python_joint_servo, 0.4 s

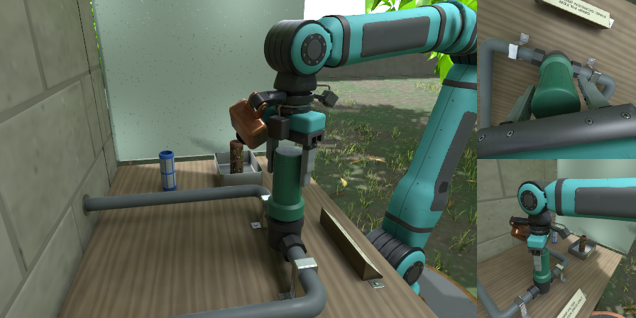R joints -6 -22 116 0 85 -15, 432 40 195, 0 0 -100, -36 93 0, 69. Camera 718 520 452, -33 -86 -38, -93 36 0
arm.servo_j([-0.110, -0.380, 2.032, -0.003, 1.489, -0.254])
arm.gripper.move(0.069)

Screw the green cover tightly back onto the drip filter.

arm.servo_j([-0.108, -0.380, 2.032, -0.001, 1.487, -1.245])
